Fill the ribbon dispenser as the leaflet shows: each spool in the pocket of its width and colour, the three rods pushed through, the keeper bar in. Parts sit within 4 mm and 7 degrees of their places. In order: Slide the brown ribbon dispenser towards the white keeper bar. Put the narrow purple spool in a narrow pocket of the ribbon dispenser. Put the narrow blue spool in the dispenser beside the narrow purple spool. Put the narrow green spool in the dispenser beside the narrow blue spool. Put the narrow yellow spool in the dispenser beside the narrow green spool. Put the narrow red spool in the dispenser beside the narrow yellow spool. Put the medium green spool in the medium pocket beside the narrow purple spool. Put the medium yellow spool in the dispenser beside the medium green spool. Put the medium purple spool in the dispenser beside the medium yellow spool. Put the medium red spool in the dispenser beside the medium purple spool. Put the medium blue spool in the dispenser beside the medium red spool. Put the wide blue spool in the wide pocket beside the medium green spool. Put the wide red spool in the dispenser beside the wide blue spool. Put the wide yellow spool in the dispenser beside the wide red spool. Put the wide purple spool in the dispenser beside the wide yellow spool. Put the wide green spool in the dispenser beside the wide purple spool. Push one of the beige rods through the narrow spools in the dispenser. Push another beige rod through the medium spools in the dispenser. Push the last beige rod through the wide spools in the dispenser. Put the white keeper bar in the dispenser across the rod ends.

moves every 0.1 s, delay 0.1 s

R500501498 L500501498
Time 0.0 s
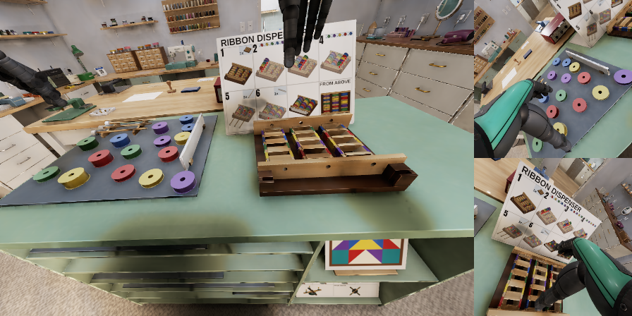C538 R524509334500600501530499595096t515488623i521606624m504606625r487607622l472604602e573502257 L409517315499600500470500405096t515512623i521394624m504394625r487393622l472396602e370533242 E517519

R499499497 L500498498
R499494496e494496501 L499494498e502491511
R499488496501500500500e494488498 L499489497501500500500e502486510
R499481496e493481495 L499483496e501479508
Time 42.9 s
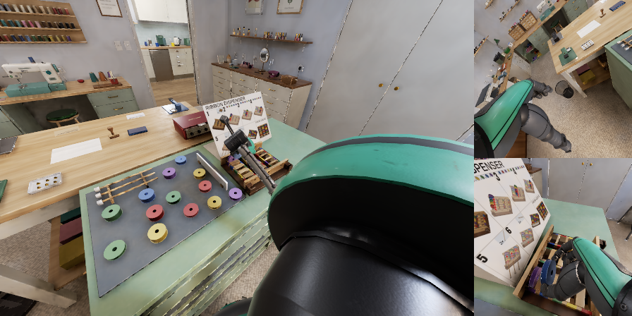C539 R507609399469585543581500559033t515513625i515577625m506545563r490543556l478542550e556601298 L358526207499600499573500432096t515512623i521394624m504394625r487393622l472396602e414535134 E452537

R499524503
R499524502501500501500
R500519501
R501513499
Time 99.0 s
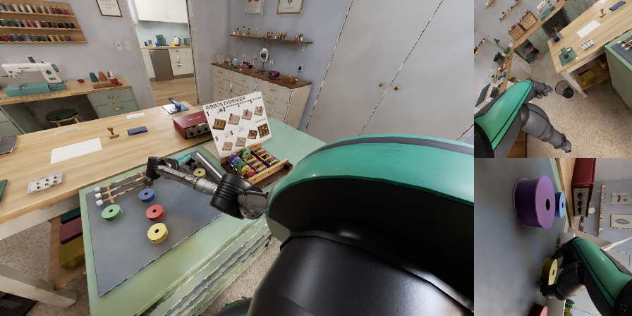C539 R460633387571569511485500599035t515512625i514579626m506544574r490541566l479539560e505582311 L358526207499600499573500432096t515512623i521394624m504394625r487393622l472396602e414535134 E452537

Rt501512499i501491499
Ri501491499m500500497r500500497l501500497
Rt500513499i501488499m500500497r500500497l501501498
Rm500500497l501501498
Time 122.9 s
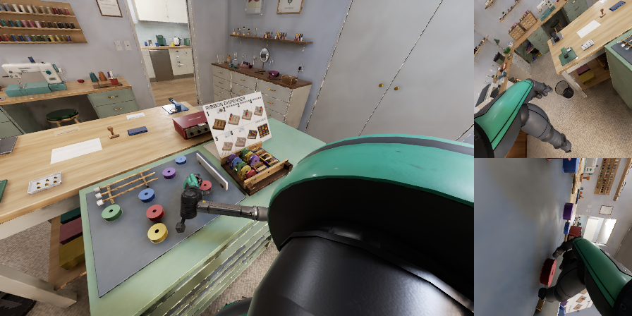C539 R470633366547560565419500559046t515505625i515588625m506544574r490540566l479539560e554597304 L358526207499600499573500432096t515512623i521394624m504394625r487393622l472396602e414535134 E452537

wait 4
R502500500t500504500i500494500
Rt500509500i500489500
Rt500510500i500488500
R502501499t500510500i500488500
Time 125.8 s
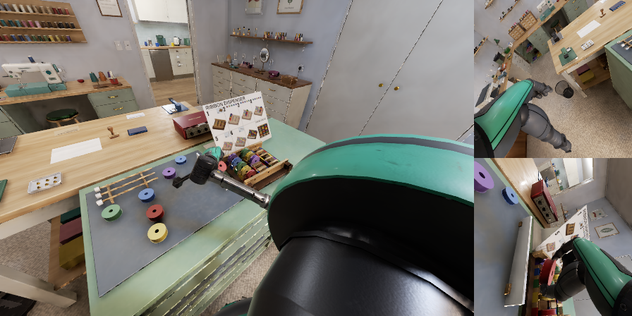C539 R489608375534586539477468592033t515512625i515577625m506545563r490543556l478541551e559599300 L358526207499600499573500432096t515512623i521394624m504394625r487393622l472396602e414535134 E452537

R539492517500527525500
R541495518500527525500
R544498520500527525500
R546502520500526525500
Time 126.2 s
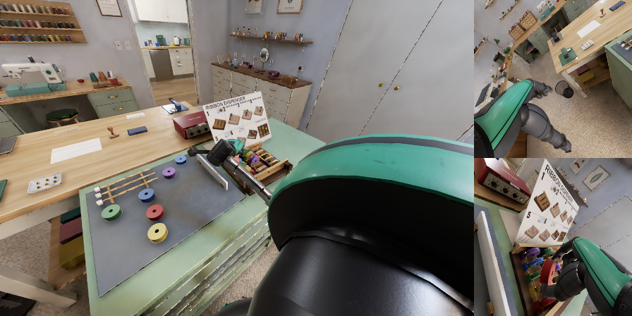C539 R505604383513595529525469592033t515512625i515577625m506545563r490543556l478542551e557602293 L358526207499600499573500432096t515512623i521394624m504394625r487393622l472396602e414535134 E452537

R548505521500526524500e483502501
R549507521500526524500e483501505
R547508520500524522500
R540510517500520519500
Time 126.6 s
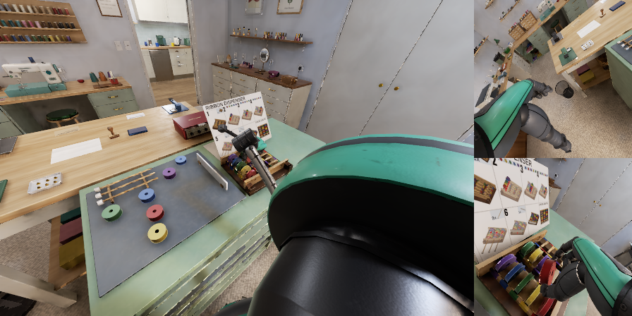C539 R524606391489595528566485574033t515512625i515577625m506545563r490543556l478542551e554604290 L358526207499600499573500432096t515512623i521394624m504394625r487393622l472396602e414535134 E452537

R531509513500515514500
R522506509500510510500
R513504504500506505500
R506502501500503502500
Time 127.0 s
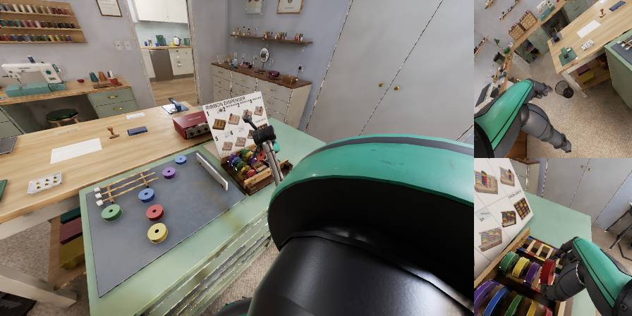C539 R535609397477592531580500560033t515512625i515577625m506545563r490543556l478542551e551605290 L358526207499600499573500432096t515512623i521394624m504394625r487393622l472396602e414535134 E452537

hold
hold
hold
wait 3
R500502498
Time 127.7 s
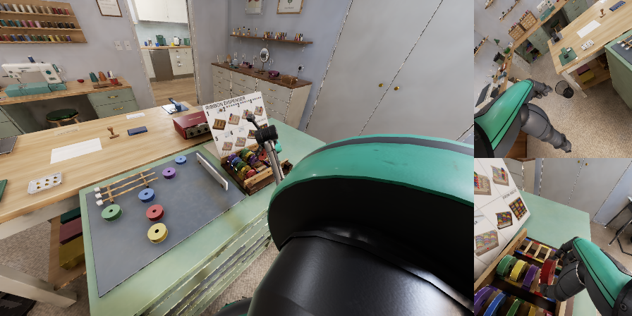C539 R536609397477592531581500559033t515512625i515577625m506545563r490543556l478542551e551605290 L358526207499600499573500432096t515512623i521394624m504394625r487393622l472396602e414535134 E452537

hold
hold
hold
R500509500
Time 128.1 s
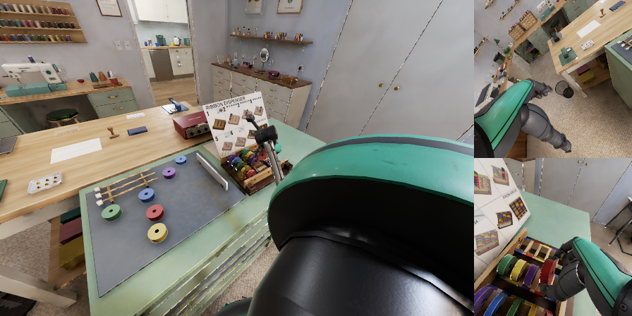C539 R535609397477592531581500559033t515512625i515577625m506545563r490543556l478542551e551605290 L358526207499600499573500432096t515512623i521394624m504394625r487393622l472396602e414535134 E452537

R499518502501500501500
R498524502
R498524501
R499519500
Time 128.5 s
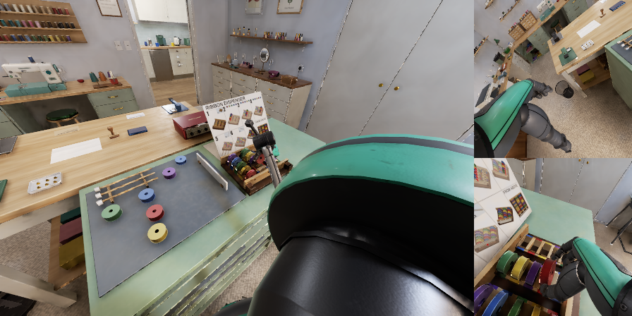C539 R534617398476592532581500559033t515512625i515577625m506545563r490543556l478542551e550606288 L358526207499600499573500432096t515512623i521394624m504394625r487393622l472396602e414535134 E452537

R501512499
R501507500e497497510
R500506500501499501500
R501505498503499503500
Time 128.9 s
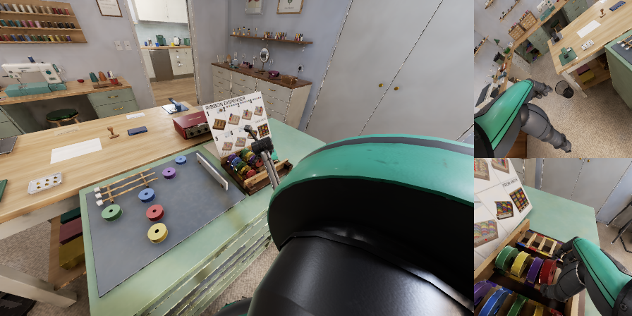C539 R534621399476591533581500559033t515512625i515577625m506545563r490543556l478542551e551606287 L358526207499600499573500432096t515512623i521394624m504394625r487393622l472396602e414535134 E452537

R503506496506500505500
R505507494508500506500e504501493
R505508494509500507500e512500493
R505509495509500507500e512499495
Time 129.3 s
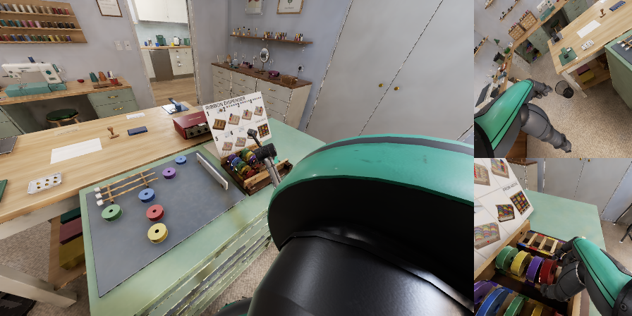C539 R535623398469586542581500559033t515512625i514577625m506545563r490543556l478542551e556607280 L358526207499600499573500432096t515512623i521394624m504394625r487393622l472396602e414535134 E452537

R504508495507500506500e507499497
R502506496504500504500e500499503
R501503498
hold
